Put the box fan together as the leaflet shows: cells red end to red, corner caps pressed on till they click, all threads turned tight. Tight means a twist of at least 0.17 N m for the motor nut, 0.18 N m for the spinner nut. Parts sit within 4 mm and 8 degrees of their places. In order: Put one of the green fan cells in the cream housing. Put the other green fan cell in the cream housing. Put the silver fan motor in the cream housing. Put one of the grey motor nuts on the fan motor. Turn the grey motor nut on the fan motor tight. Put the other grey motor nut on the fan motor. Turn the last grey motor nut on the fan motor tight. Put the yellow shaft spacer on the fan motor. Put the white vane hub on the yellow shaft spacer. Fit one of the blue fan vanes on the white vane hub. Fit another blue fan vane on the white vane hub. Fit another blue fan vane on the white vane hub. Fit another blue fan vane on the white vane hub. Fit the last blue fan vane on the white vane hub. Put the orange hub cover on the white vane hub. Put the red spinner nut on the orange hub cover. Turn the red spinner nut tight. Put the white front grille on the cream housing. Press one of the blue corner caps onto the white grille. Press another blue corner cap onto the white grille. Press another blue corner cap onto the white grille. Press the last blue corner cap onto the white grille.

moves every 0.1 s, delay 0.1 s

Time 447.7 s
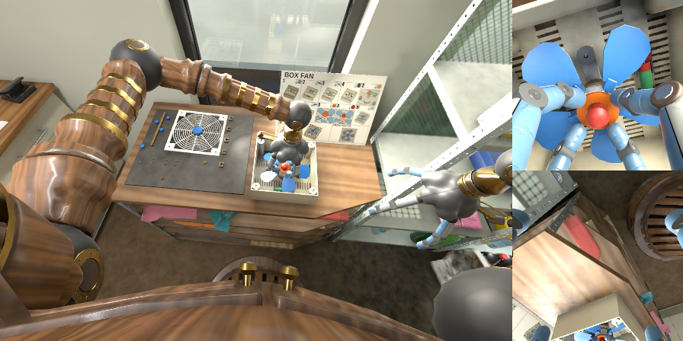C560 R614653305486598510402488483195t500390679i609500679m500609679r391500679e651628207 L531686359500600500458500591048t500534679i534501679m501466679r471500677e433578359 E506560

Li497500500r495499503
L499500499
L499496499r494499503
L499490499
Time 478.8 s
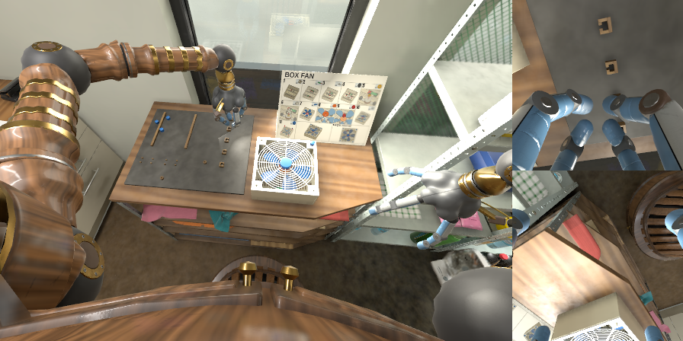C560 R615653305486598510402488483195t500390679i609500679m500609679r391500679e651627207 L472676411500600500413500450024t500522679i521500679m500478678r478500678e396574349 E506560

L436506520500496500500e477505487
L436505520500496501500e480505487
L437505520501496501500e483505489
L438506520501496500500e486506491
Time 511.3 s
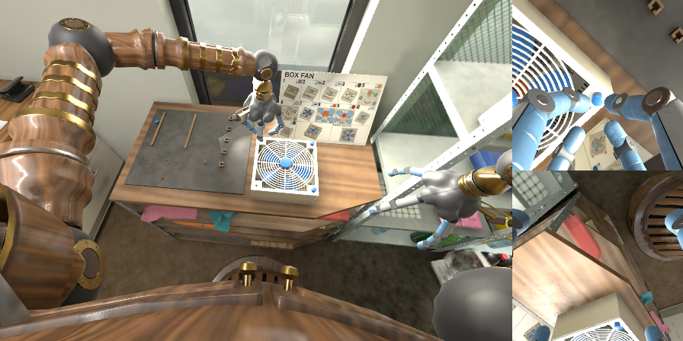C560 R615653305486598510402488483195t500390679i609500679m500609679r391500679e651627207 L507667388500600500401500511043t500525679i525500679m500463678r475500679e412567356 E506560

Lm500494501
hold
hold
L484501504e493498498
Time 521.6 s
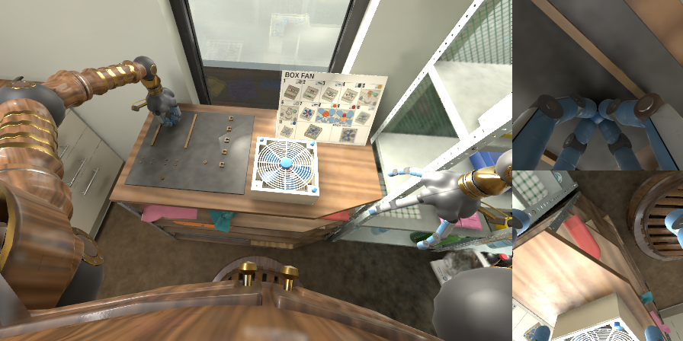C560 R615653305486599510402488483195t500390679i609500679m500609679r391500679e652627207 L397698430500600500401500512011t500515678i516500678m500484677r485500678e378587335 E506560

L526483474e485483492
L537485464e484481490
L544485459e488483493
L547486457e491485494
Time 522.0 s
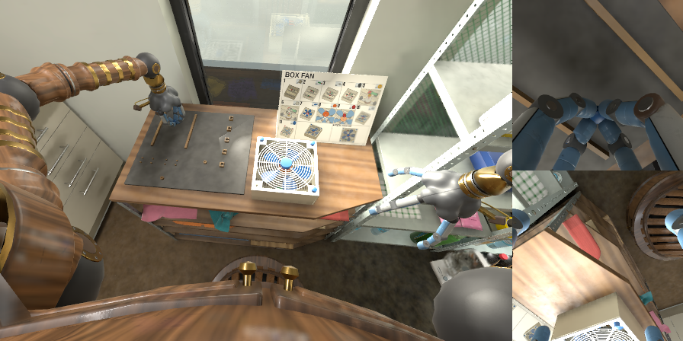C560 R615653305486599510402488483195t500390679i609500679m500609679r391500679e652627207 L408690420500600501401500512011t500515678i516500678m500484677r485500678e370578331 E506560

L547487456e494487496
L547487456e498489499
L546487456e501490502
L547486456e503491504
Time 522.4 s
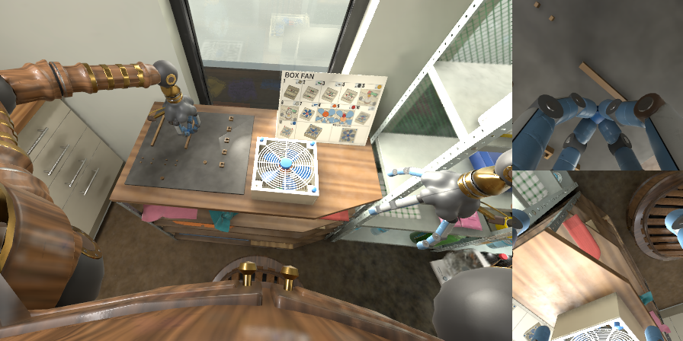C560 R615654305486599510402488483195t500390679i609500679m500609679r391500679e651628207 L429685401500600501401499512011t500515678i516500678m500485677r485500678e366572328 E506560

L547487456e507494507
L547486456e511494510
L547486456e513494512
L547487456e516497514
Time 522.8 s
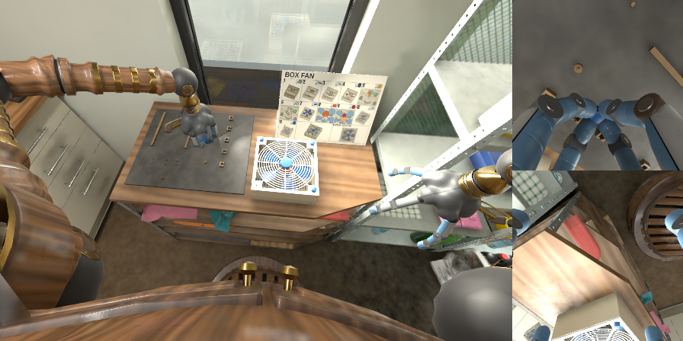C560 R615653305486599510402488483195t500390679i609500679m500609679r391500679e652627207 L450678382500600501401500512011t500515678i516500678m500485677r485500678e369567331 E506560

L547487456e519499516
L547486456e523500518
L546487457e528502520
L546487457e531503521
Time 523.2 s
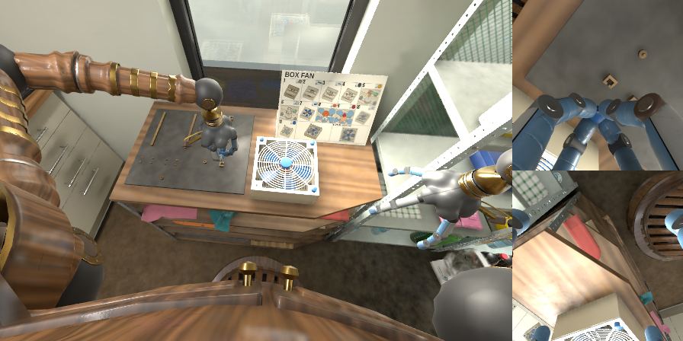C560 R615653305486599510402488483195t500390679i609500679m500609679r391500679e652627207 L471672363500600501401500512011t500515678i516500678m500485677r485500678e377565338 E506560

L546487456e537505522
L545486457e539503522
L542489460
L531497470
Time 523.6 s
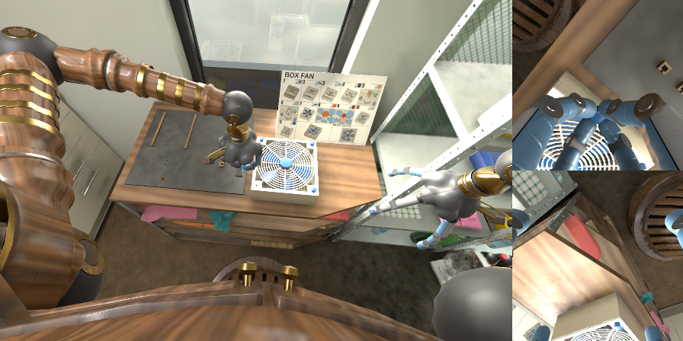C560 R615653305486599510402488483195t500390679i609500679m500609679r391500679e651627207 L492666344500600500401500512011t500515678i516500678m500485677r485500678e393566348 E506560

L519504481
L507504491
hold
hold
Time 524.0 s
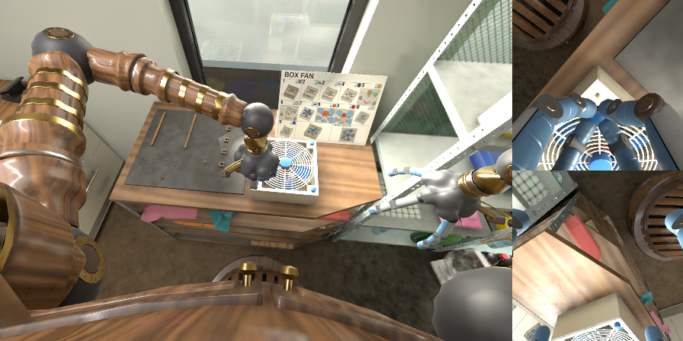C560 R614653305486599510402488483195t500390679i609500679m500609679r391500679e651627207 L502666335500600500401500512011t500515678i516500678m500485677r485500678e403570353 E506560

L499500499m499526483r527501482
hold
hold
hold
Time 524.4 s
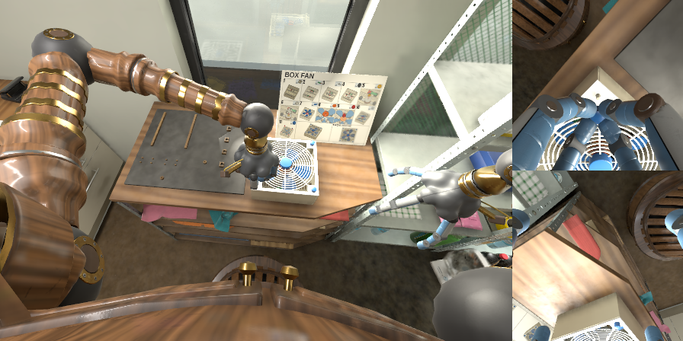C560 R615653305486599510402488483195t500390679i609500679m500609679r391500679e651627207 L502666335500600500401500512011t500515678i515500678m500485677r485500678e403570353 E506560

L498500500
hold
L498500499
hold
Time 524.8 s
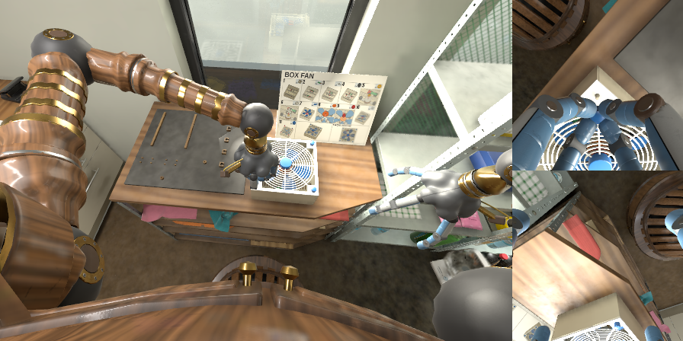C560 R615653305486598510402488483195t500390679i609500679m500609679r391500679e651627207 L502666335500600500401500512011t500515678i515500678m500485677r485500678e403570352 E506560

hold
L499510499
L500520499
L500520499
L499514499e502507500
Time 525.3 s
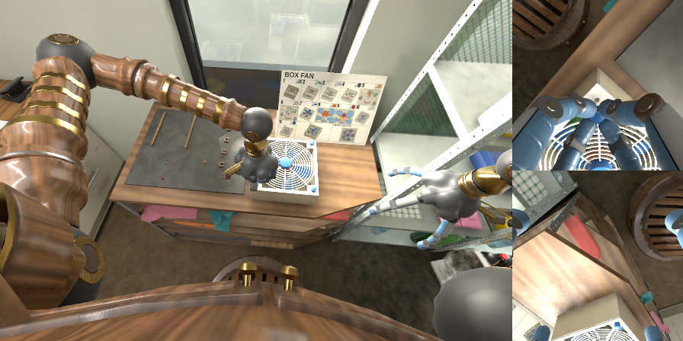C560 R615653305486598510402488483195t500390679i609500679m500609679r391500679e651627207 L502671335500600500401500512011t500515678i515500678m500485677r485500678e403573352 E506560

L499509499e501504500
L499506499e500504500
L499506498e501505500
L499507499e501504500
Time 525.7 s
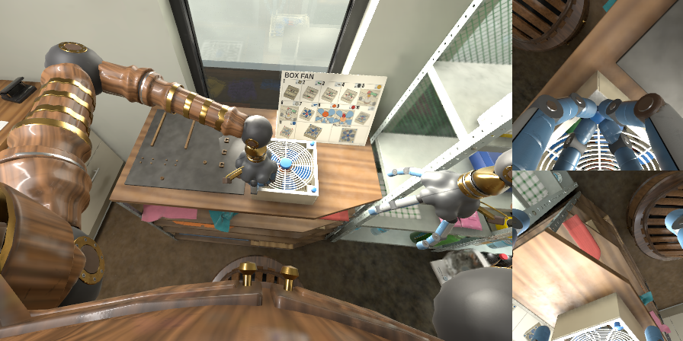C560 R615653305486598510402488483195t500390679i609500679m500609679r391500679e651628207 L502677335500600500401500512011t500515678i515500678m500485677r485500678e404576352 E506560

L499507499e502504500
L499508499
L499508499
Lm500527482r528500481
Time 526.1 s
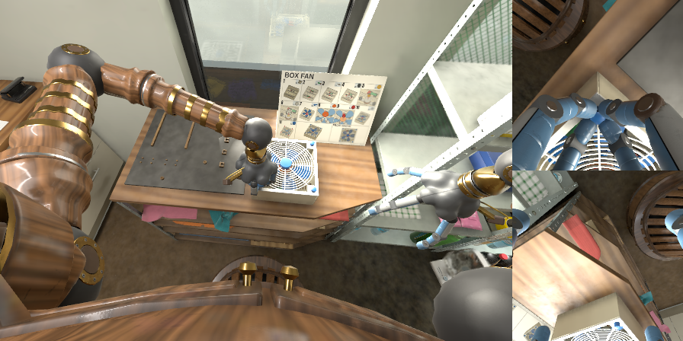C560 R615653305486598510402488483195t500390679i609500679m500609679r391500679e651628208 L503678336500600500401500512011t500515677i515500677m500485677r484500678e404577353 E506560

hold
hold
hold
L498502499
L498497499
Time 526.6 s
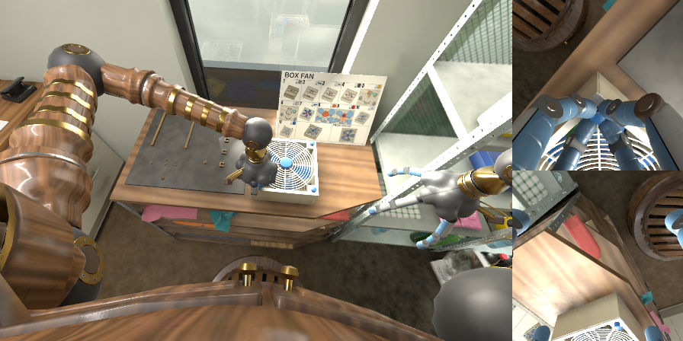C560 R615653305486598510402488483195t500390679i609500679m500609679r391500679e651628208 L503678336500600500401500512011t500515677i515500677m500485677r485500677e405577353 E506560

L499497499
hold
hold
hold
L499497499
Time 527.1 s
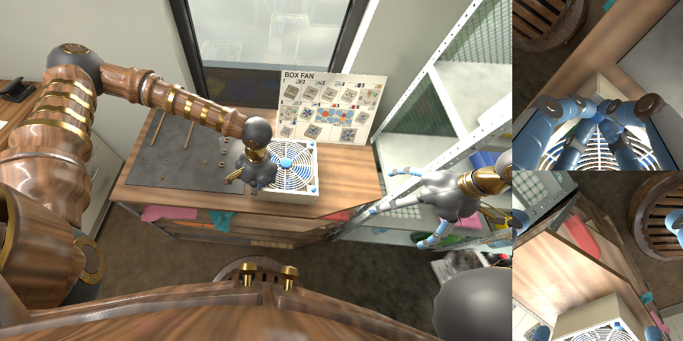C560 R615653305486599510402488483195t500390679i609500679m500609679r391500679e651627207 L502678335500600500401500512011t500515677i515500678m500484677r485500678e404577352 E506560

hold
L499500499
L499504499
L499507499
L499510499
hold
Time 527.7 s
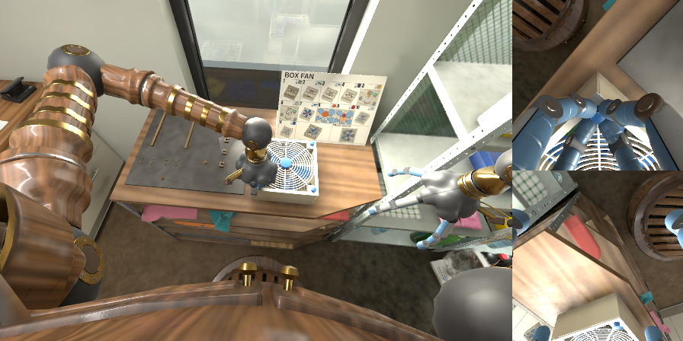C560 R615653305486598510402488483195t500390679i609500679m500609679r391500679e651628208 L503678336500600500401500512011t500515677i515500677m500485677r485500677e404578353 E506560

hold
hold
hold
hold
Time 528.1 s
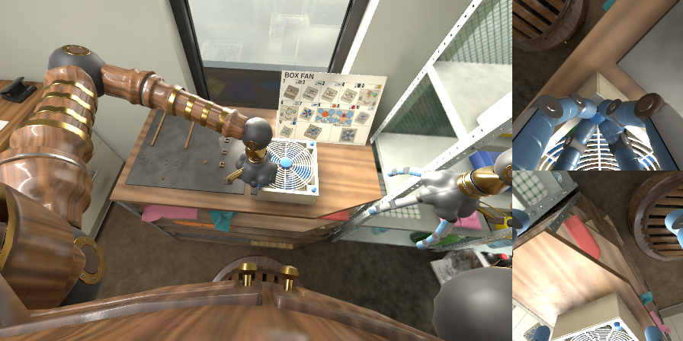C560 R615653306486598510402488483195t500390679i609500679m500609679r391500679e651628208 L503678336500600500401500512011t500515677i515500677m500485677r485500677e404578353 E506560

L498506499
L498503499
L499500499
L499497498
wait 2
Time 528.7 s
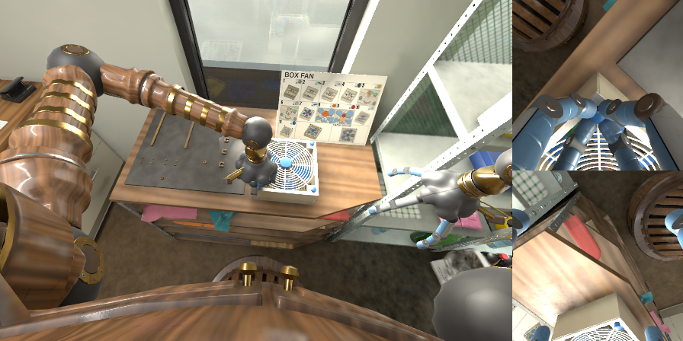C560 R615653305486599510402488483195t500390679i609500679m500609679r391500679e651627207 L502678335500600500401500512011t500515677i515500678m500484677r484500678e404577352 E506560

hold
Lt500490495i485500492m500514492r515500492
Lt500499500i499500500m500501500r501500500
L499498499t500501500i501500500m500499500r499500500
Lt500501499i501500499m500499499r499500499
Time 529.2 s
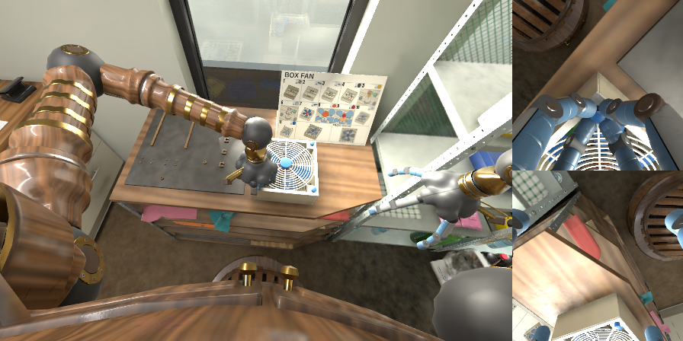C560 R615653305486599510402488483195t500390679i609500679m500609679r391500679e651627207 L502678335500600500401500512013t500516678i516500678m500484678r483500679e404577352 E506560

Lt500502499i502500499m500499499r499500499
Lt500502499i502500499m500498499r498500499
Lt500505500i506500500m500494500r495500500
Lt500505501i506500501m500494501r495500500
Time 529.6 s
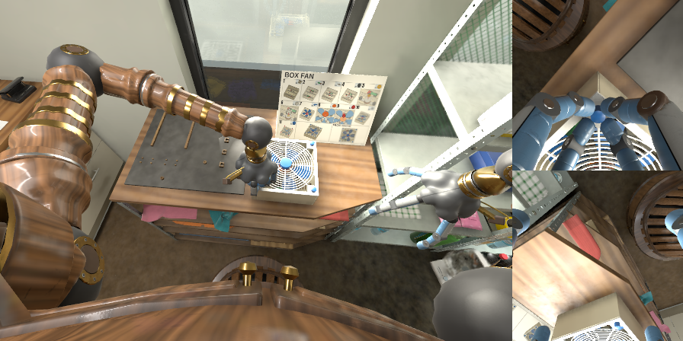C560 R615653305486598510402488483195t500390679i609500679m500609679r391500679e651627207 L502678335500600500401500512018t500519678i518500678m500482677r481500678e404577352 E506560

Lr496500501
Lt500502501
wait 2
Lr499500500
hold
L499495499e500495501
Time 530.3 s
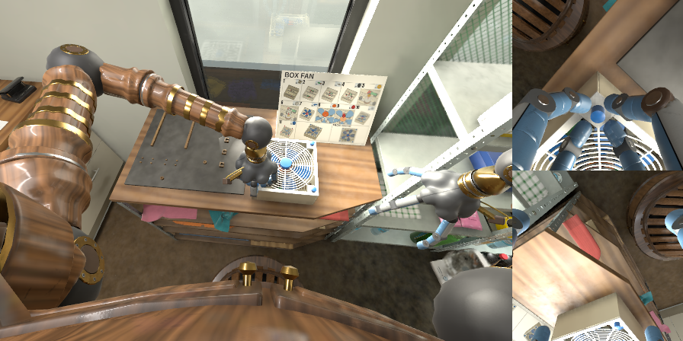C560 R615653305486598510402488483195t500390679i609500679m500609679r391500679e651627207 L502678335500600500401500512029t500524679i524500678m500476678r476500679e404577352 E506560

L499487499e499490501
L499480499e499487501
L498476499e498484501
L499481499
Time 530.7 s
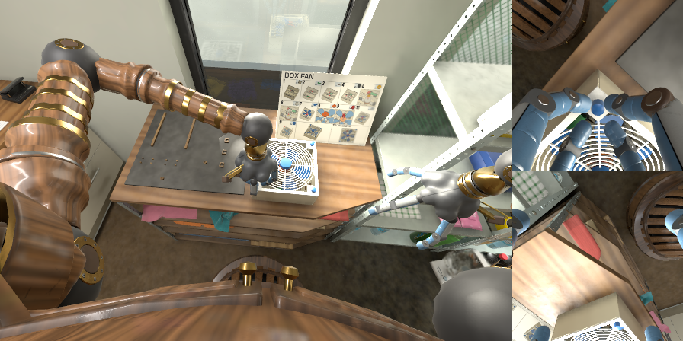C560 R615653305486598510402488483195t500390679i609500679m500609679r391500679e651628207 L502673335500600500401500512029t500524679i524500678m500476678r475500679e404574352 E506560

L499491499
hold
hold
hold
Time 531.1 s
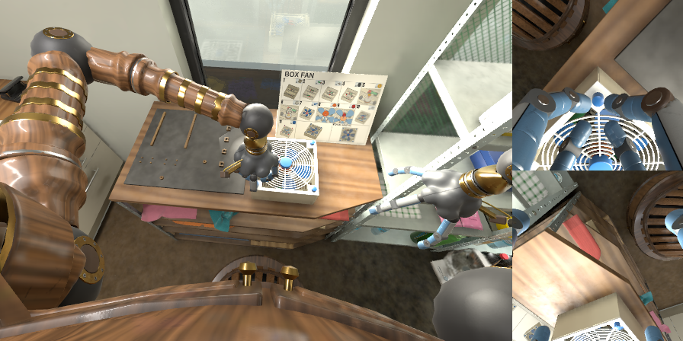C560 R615652305486598510402488483195t500390679i609500679m500609679r391500679e652627208 L502667335500600500401500512029t500524679i524500678m500476678r475500679e403569353 E506560

L496485501t500506500i506500500m500494500r494500500
L490471503t500510500i511500500m500489500r490500500
L473474509m500491501
L457485515i506500501e456481479
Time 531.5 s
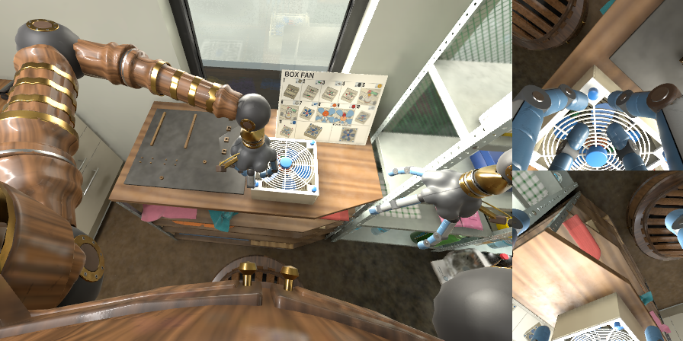C560 R615652305486598510402488483195t500390679i609500679m500609679r391500679e651627207 L499659336500600500401500512044t500532679i531500678m500469678r469500678e400565351 E506560

L449491519
L448493519
L448494519
L451493518e461486468
